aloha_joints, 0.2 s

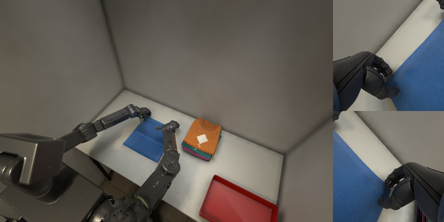R joints 61 8 -77 41 40 -38 39, 693 -66 28, 5 1 -100, 99 16 5, 33, tips 13 17 105, 18 62 105, 3 62 105, -11 62 103, -23 64 92. L joints 51 14 -50 46 32 -43 19, 696 143 28, 5 -1 -100, -98 17 -5, 32, tips 13 -17 104, 17 -62 105, 3 -62 105, -10 -62 102, -23 -64 92. Torso joints 781. Base. Camera 100 -367 1069, 54 31 -78, 49 -87 -1
[0.889, 0.238, -0.869, 0.806, 0.562, -0.745, 0.323, 0.40, 0.013, -0.017, 0.104, 0.017, -0.062, 0.105, 0.003, -0.062, 0.105, -0.010, -0.062, 0.102, -0.023, -0.064, 0.092, 1.060, 0.139, -1.349, 0.711, 0.690, -0.670, 0.679, 0.40, 0.013, 0.017, 0.105, 0.018, 0.062, 0.105, 0.003, 0.062, 0.105, -0.011, 0.062, 0.103, -0.023, 0.064, 0.092, 0.781, 0.000, 0.000, 0.000]

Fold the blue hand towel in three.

[0.894, 0.215, -0.871, 0.747, 0.564, -0.726, 0.312, 0.40, 0.013, -0.016, 0.105, 0.017, -0.062, 0.105, 0.003, -0.062, 0.105, -0.010, -0.062, 0.102, -0.023, -0.064, 0.092, 1.059, 0.082, -1.341, 0.597, 0.738, -0.644, 0.616, 0.41, 0.012, 0.016, 0.105, 0.018, 0.062, 0.105, 0.003, 0.062, 0.105, -0.011, 0.062, 0.103, -0.023, 0.064, 0.092, 0.781, 0.000, 0.000, 0.000]
